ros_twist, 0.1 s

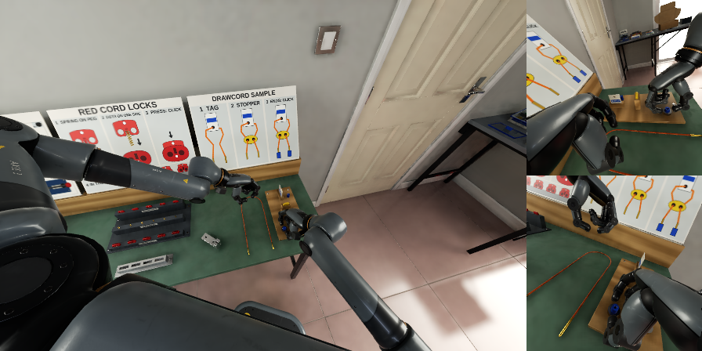R 429 17 813, -18 30 -94, 88 47 -2, 13, tips 17 25 108, 26 65 109, 6 43 73, -13 40 64. L 474 169 892, -17 -29 -94, -85 53 -1, 5, tips 18 -31 108, 25 -61 109, 6 -44 75, -13 -40 67. Base. Head 15 49. Camera 126 20 1455, 64 17 -75, 26 -97 0

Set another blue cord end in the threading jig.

right_twist: {linear: {x: 0.000, y: 0.000, z: 0.000}, angular: {x: 0.00, y: 0.00, z: 0.00}}
right_gripper: {position: 0.009}
right_thumb: {thumb_x: 0.000, thumb_y: 0.000, thumb_z: 0.000}
right_index: {index_x: 0.000, index_y: 0.000, index_z: 0.000}
right_middle: {middle_x: 0.000, middle_y: 0.000, middle_z: 0.000}
right_ring: {ring_x: 0.000, ring_y: 0.000, ring_z: 0.000}
left_twist: {linear: {x: 0.000, y: 0.000, z: 0.000}, angular: {x: 0.00, y: 0.00, z: 0.00}}
left_gripper: {position: 0.005}
left_thumb: {thumb_x: 0.000, thumb_y: 0.000, thumb_z: 0.000}
left_index: {index_x: 0.000, index_y: 0.000, index_z: 0.000}
left_middle: {middle_x: 0.000, middle_y: 0.000, middle_z: 0.000}
left_ring: {ring_x: 0.000, ring_y: 0.000, ring_z: 0.000}
cmd_vel: {linear: {x: 0.000, y: 0.000}, angular: {z: 0.00}}
head: {pan: 0.00, tilt: 0.00}
